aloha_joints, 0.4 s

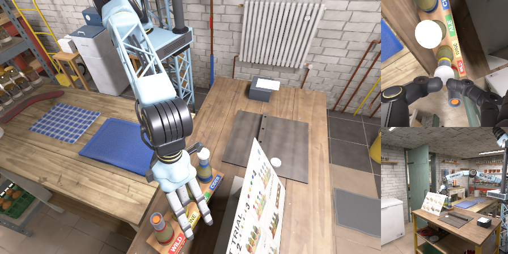R joints -49 67 23 41 -29 74 -10, 605 763 210, 11 -3 -99, 24 97 -1, 5, tips 0 -15 158, 30 125 157, 0 13 160, -30 125 157. Torso joints 648. Base. Camera 743 1008 776, -47 -48 -74, -65 76 -8
[-0.851, 1.172, 0.404, 0.708, -0.504, 1.295, -0.180, 0.03, 0.000, -0.015, 0.158, 0.030, 0.125, 0.157, 0.000, 0.013, 0.160, -0.030, 0.125, 0.157, 0.648, 0.000, 0.000, 0.000]

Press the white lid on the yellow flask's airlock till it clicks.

[-0.851, 1.180, 0.400, 0.718, -0.505, 1.278, -0.175, 0.04, 0.000, -0.016, 0.159, 0.030, 0.124, 0.157, 0.000, 0.013, 0.161, -0.030, 0.125, 0.156, 0.648, 0.000, 0.000, 0.000]
